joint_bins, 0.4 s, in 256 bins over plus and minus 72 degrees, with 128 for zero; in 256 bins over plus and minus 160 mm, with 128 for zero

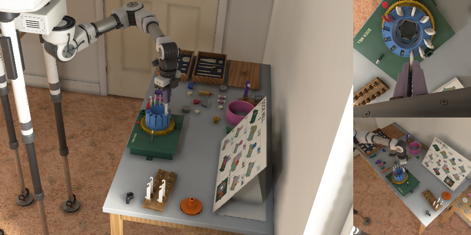R joints -54 99 87 114 81 88 -31, 688 -29 204, 1 -1 -100, 49 87 0, 4. Torso joints 672. Base. Camera 937 -1577 1272, -10 80 -59, 98 17 5

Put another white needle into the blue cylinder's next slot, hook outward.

128 127 130 128 130 127 128 0 128 128 128 128
